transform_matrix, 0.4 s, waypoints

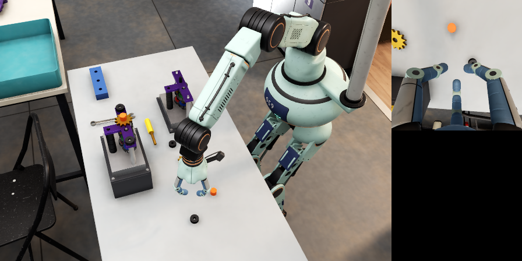R 562 233 99, 0 -1 -100, 56 83 -1, 35, tips 0 -28 146, 21 12 146, -21 12 146. Base. Camera 899 843 1147, -33 -58 -75, -87 49 1
matrix: -0.829 0.559 -0.005 0.562 0.559 0.829 -0.009 0.233 -0.001 -0.010 -1.000 0.099; gripper: 0.035; thumb: 0.000 -0.028 0.146; index: 0.021 0.012 0.146; middle: -0.021 0.012 0.146
base: 0.000 0.000 0.000

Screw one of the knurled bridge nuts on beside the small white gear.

matrix: -0.897 0.442 0.005 0.582 0.442 0.897 -0.002 0.281 -0.006 0.001 -1.000 0.055; gripper: 0.037; thumb: 0.000 -0.026 0.145; index: 0.023 0.014 0.147; middle: -0.023 0.013 0.147
